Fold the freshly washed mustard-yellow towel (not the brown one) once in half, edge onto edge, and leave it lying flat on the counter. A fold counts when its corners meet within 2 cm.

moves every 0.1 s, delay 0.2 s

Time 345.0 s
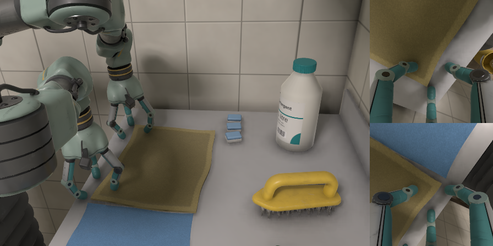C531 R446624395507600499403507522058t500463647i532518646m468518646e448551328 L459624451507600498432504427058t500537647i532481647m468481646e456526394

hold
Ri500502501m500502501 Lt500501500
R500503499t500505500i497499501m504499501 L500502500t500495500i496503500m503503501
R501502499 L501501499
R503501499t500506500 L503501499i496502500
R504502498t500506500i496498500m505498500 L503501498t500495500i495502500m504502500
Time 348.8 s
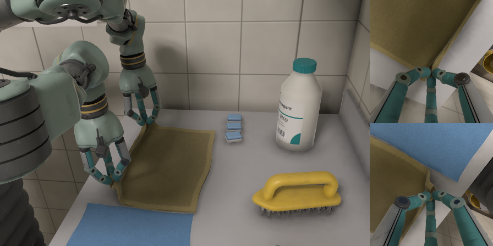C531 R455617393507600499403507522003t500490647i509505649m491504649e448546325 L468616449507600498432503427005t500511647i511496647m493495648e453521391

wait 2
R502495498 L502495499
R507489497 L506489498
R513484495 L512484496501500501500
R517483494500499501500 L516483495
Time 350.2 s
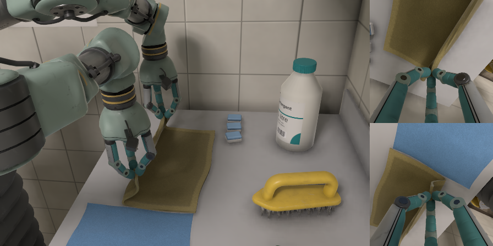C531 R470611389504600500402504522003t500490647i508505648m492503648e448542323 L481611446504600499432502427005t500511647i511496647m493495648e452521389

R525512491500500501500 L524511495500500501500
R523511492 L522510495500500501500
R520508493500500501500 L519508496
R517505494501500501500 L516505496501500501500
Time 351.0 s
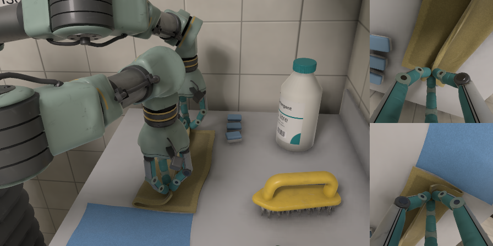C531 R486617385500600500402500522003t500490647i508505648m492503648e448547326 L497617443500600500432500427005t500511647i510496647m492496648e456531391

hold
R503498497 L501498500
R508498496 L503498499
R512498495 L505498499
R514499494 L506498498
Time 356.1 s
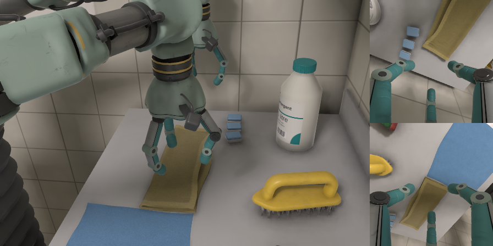C531 R492591373500600500402500522070t500457647i537521647m463522647e446530319 L504591451500600500432500427071t500543646i538478647m462478647e455517401

hold
hold
hold
hold
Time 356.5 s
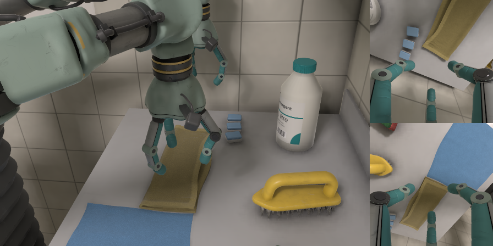C531 R492591373500600500402500522070t500457647i537521647m463522647e446530319 L504591451500600500432500427071t500543646i538478647m462478647e455517401

done
